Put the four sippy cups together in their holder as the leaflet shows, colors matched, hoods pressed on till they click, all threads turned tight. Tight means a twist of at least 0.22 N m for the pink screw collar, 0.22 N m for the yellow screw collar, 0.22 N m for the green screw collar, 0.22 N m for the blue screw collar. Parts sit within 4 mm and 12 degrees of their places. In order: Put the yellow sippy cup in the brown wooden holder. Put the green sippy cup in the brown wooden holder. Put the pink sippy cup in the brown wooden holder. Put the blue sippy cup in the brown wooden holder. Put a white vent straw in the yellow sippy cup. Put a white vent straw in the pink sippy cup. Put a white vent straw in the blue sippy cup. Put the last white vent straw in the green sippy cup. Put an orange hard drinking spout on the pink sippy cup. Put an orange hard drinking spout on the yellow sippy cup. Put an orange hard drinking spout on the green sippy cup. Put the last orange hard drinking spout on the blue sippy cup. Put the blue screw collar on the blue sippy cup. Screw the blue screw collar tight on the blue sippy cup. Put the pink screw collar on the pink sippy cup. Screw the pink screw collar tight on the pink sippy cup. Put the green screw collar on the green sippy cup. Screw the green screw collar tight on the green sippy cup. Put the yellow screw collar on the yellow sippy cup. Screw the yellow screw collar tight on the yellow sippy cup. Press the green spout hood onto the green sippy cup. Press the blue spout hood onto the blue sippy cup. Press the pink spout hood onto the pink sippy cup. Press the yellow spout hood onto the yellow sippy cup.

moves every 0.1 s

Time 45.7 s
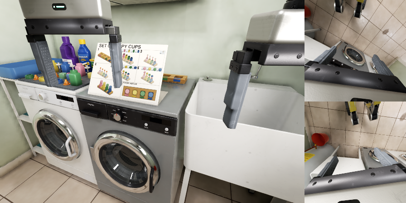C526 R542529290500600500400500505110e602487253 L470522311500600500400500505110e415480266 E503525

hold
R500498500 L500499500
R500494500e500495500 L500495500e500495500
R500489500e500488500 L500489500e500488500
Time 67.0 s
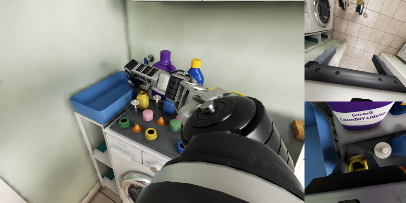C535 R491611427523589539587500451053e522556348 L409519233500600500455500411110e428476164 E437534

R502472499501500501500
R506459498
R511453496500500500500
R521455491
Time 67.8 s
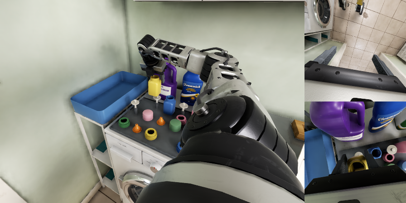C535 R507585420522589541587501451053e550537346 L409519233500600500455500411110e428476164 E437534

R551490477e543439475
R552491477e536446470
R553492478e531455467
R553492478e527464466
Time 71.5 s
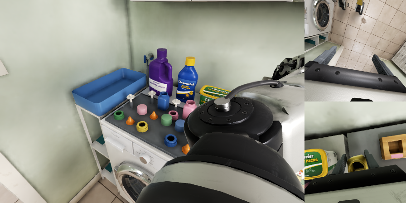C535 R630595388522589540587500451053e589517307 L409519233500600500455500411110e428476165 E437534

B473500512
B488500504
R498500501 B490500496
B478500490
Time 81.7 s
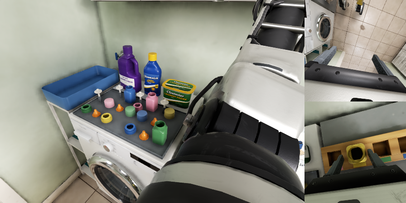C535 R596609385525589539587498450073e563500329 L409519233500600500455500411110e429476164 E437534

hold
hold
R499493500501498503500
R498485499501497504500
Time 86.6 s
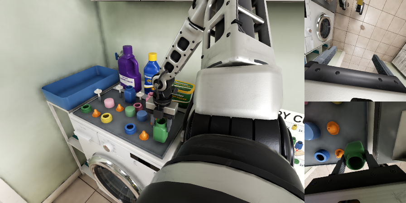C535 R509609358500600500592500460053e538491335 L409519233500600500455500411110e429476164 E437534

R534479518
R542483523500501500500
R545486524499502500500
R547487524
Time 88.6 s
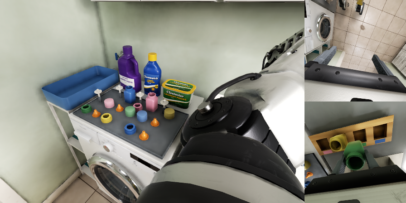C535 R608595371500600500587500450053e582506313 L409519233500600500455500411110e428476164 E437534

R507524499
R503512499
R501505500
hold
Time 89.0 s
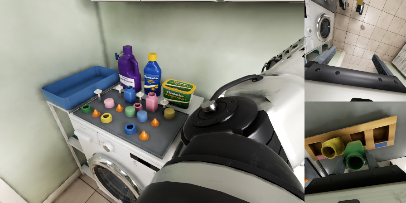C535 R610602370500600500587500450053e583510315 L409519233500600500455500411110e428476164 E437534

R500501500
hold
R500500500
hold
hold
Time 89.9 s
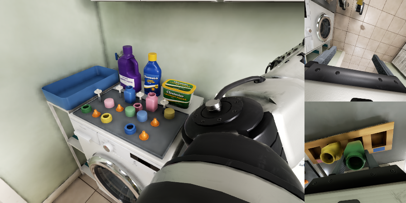C535 R615603373499600500587501450053e583515316 L409519233500600500455500411110e428476164 E437534

R507503504
R502505501
R501508500
R501511500
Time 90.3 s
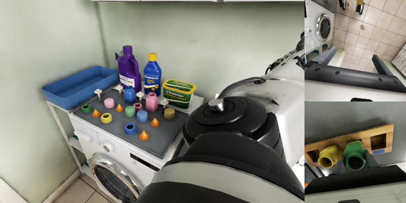C535 R617606373500600500586500449053e583518318 L409519233500600500455500411110e428476164 E437534

R500512500
R500512500
R500511500
R500510500
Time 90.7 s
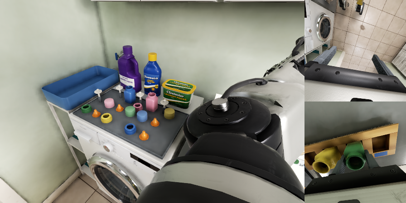C535 R617611373500600500586500449053e583521319 L409519233500600500455500411110e428476164 E437534

hold
R500502500
R500500500
hold
R500500500500500500512
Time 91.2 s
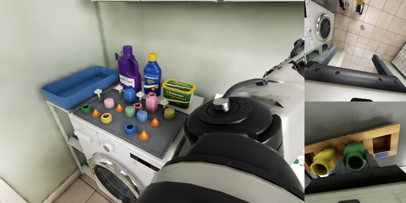C535 R617612373500600500586500449053e583522319 L409519233500600500455500411110e428476164 E437534

hold
hold
hold
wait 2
R500488500
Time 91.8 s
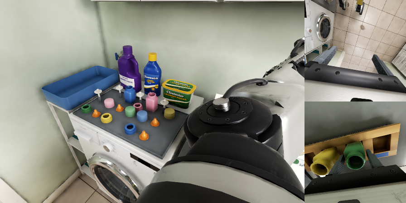C535 R617612373500600500586500449065e583522319 L409519233500600500455500411110e428476164 E437534

R500476500
R498467500
R492466502
R477475508502500499500
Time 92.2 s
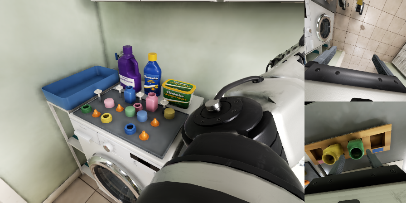C535 R616601374500600500586500449065e582514317 L409519233500600500455500411110e428476165 E437534

R461486514503500498500
R451494518503500498500e487479503
R448498519503500499500
R448500519504500499500
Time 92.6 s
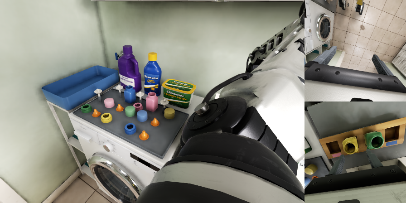C535 R599595380503600504586499449065e577504319 L409519233500600500455500411110e429476165 E437534

R449500519504500498500
R448501519504500498500
R447501519503499498500
R448500519503499499500
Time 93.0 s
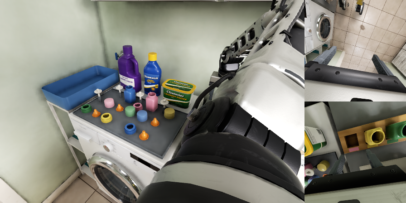C535 R574595389507599510587499450065e568498325 L409519233500600500455500411110e429476165 E437534

R448500519504500499500
R448500518504500498500e479499516
R448500519504500498500
R448500519504500498500
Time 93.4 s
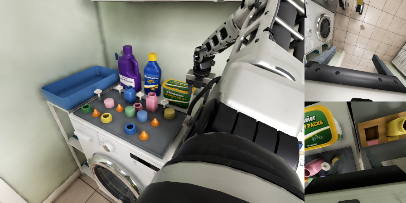C535 R551595397510598516587500450065e558498332 L409519233500600500455500411110e429476165 E437534

R448500519504500498500
R448500519504500498500
R448500519504500499500
R448500519504500499500
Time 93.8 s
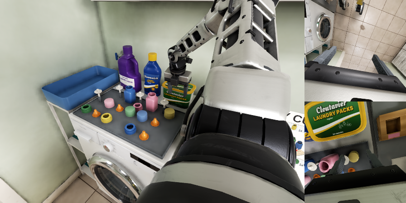C535 R529595405513597521586499450065e547501339 L409519233500600500455500411110e429476164 E437534

R448499519504500498500
R448499519504500498500
R451499518504499499500
R462500514503499499500
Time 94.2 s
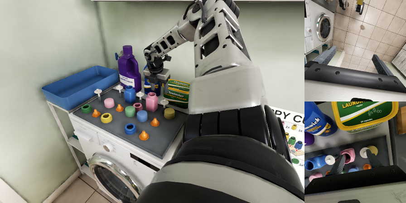C535 R508595413516595526586499450065e533508346 L409519233500600500455500411110e429476164 E437534

R475500509
R486499505
R493499502
hold
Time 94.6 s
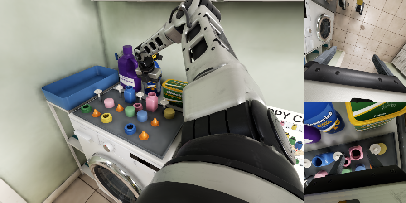C535 R500595416517595527587499450065e526510347 L409519233500600500455500411110e429476164 E437534

R499500500501500500500
hold
hold
hold
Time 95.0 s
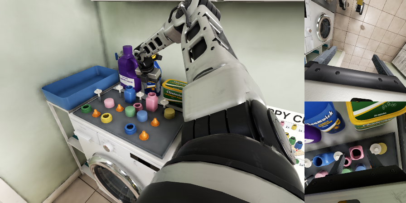C535 R500595416517594528586500450065e526509347 L409519233500600500455500411110e429476164 E437534

R501510500
R501521500
R501529500
R500530500500500501500
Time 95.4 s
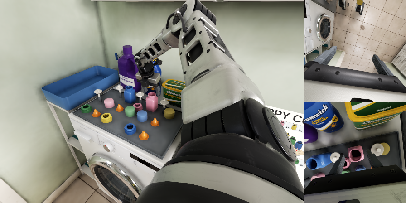C535 R500603415517594528587500450065e524513348 L409519233500600500455500411110e428476164 E437534

R500527500
R500521500
R500511500
hold
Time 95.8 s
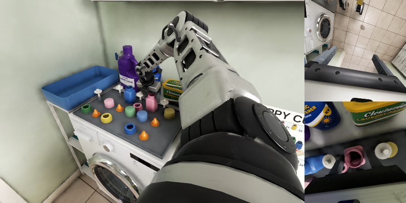C535 R500612415516595528587500450065e522518349 L409519233500600500455500411110e429476164 E437534

R500500499
hold
R500500500500501500475
hold
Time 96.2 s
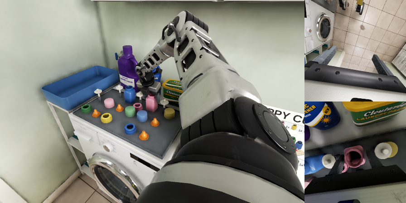C535 R500612415516595528586500449060e522518349 L409519233500600500455500411110e428476164 E437534

hold
hold
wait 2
R501488500500499500500
R502474499
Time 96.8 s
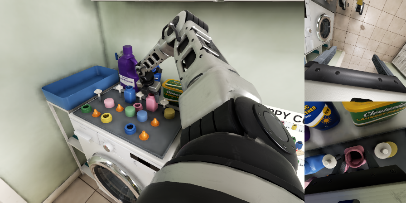C535 R500611415516595528586500449053e522517349 L409519233500600500455500411110e429476164 E437534

R504460498500497499500
R507454497500495499500
R514456496500491500500
R522465493500486500500
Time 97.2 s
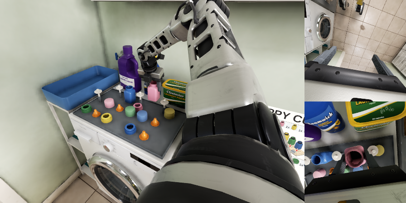C535 R504592414514594530590501457053e532506345 L409519233500600500455500411110e429476165 E437534

R526476491500483499500
R527483491500482499500
R527486491500482500500
R527487491500481500500
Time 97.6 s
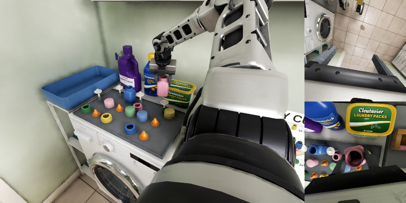C535 R514584411507594532598500479053e548500338 L409519233500600500455500411110e428476164 E437534

R528488491500481500500
R528490490499482500500
R528491490500482500500
R528492490500481499500
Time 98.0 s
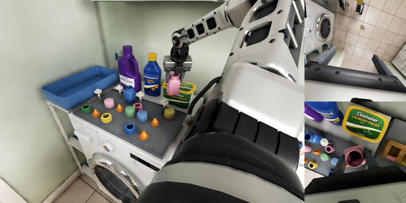C535 R527579406496594533600501510053e560498330 L409519233500600500455500411110e428476164 E437534

R528494490500481499500
R527496490500482500500
R527497490500482500500
R528498490500481499500
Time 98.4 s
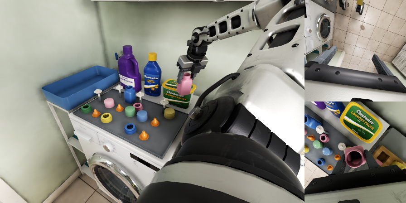C535 R539577402488594531593500536053e571499322 L409519233500600500455500411110e428476164 E437534

R528501490500481499500
R528504489500481500500
R528508489500481500500
R528514489500481500500
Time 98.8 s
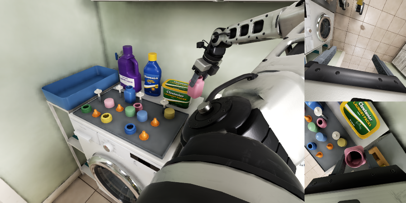C535 R551579397480594526579500561053e579505316 L409519233500600500455500411110e428476164 E437534

R528523490500481499500
R528531490500482499500
R525537490499483500500
R522539491500485500500
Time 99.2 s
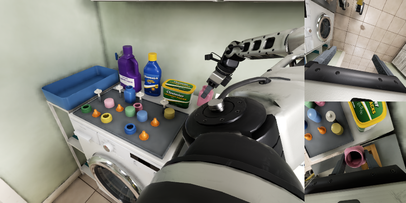C535 R563592393473594519560501580053e584515315 L409519233500600500455500411110e428476164 E437534

R516530494500489499500
R510519496500493499500
R505509498
R503504499500499500500
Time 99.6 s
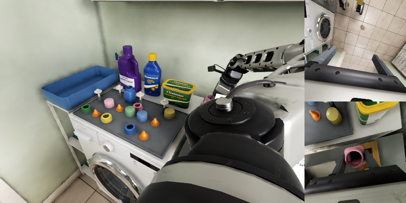C535 R568601391472595516551500586053e585521316 L409519233500600500455500411110e428476164 E437534

hold
hold
hold
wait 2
R506500503
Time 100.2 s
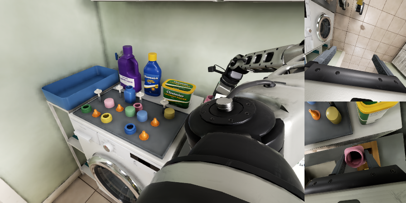C535 R568601391472595516550500586053e586521316 L409519233500600500455500411110e428476164 E437534

R513501507501500500500
R517502510
R517501511
R515501509
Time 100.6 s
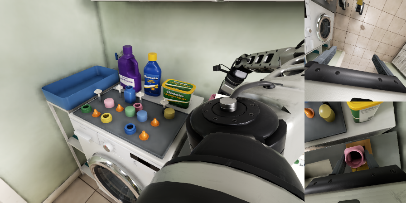C535 R574602394471594517550500586053e585524318 L409519233500600500455500411110e428476164 E437534

R511501507
R507502504
R503505501
R500509500
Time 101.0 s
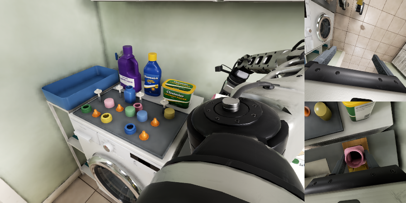C535 R578604396472594517550500586053e584526320 L409519233500600500455500411110e428476164 E437534

R499511500
R500512500
R501511500
R500511500
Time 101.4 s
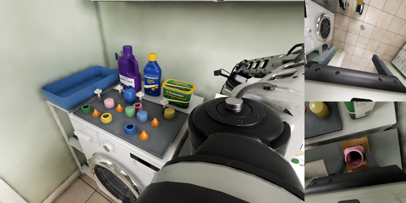C535 R578609396471594517550500586053e583529321 L409519233500600500455500411110e428476164 E437534

R500510500
R500506500
R500502500
hold
hold
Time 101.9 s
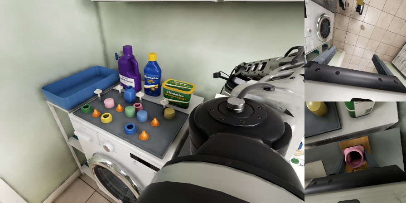C535 R578611396472594517550500586053e583530322 L409519233500600500455500411110e428476165 E437534

R500500500500500500512
hold
hold
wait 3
R500489500
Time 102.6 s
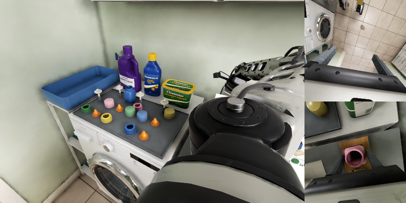C535 R578611396472594517550500586065e583530322 L409519233500600500455500411110e428476164 E437534

R500477500
R499469500e504488493
R494467502499502500500
R482471511499507500500
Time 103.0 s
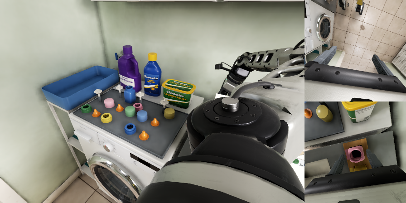C535 R577599397472594517551500586065e584525319 L409519233500600500455500411110e428476165 E437534

R469478519500512500500
R459486523500516500500
R454490524500517500500
R452491521500518500500
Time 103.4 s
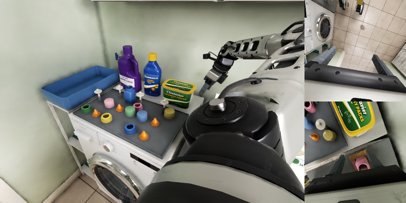C535 R563592404476595521566500575065e578518325 L409519233500600500455500411110e429476165 E437534

R451491518500518501500
R450491515500518501500e483495515
R450491513500518500500e482498516
R450491512500519500500e481500516
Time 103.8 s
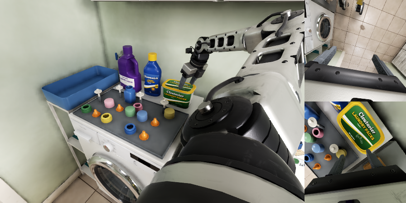C535 R539588412483595527585500553065e570516332 L409519233500600500455500411110e429476165 E437534

R450491512500519500500
R449492512500518500500
R449493512501518500500
R448494512501518501500
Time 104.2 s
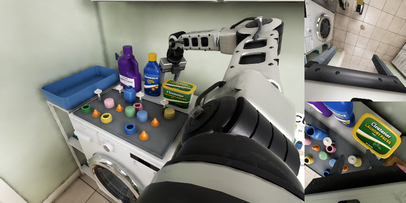C535 R520585417491595530595499531065e560521340 L409519233500600500455500411110e429476164 E437534

R450496513501519501500
R452500513500519501500e450566521
R452506512500519500500e438553516
R454515510501516500500e443531509
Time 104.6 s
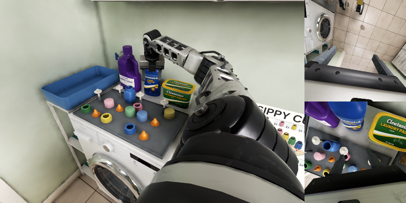C535 R499584422498595532600501504065e540545349 L409519233500600500455500411110e428476164 E437534

R463524507501512500500e453520504
R477525505501508500500e470514500
R486520504501504500500
R494510503
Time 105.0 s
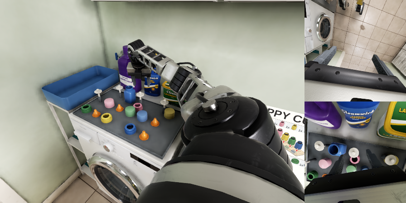C535 R486594424504595532599500487065e525552349 L409519233500600500455500411110e429476164 E437534

R498503501
R500500500500500500500
hold
R500500500
B501500500
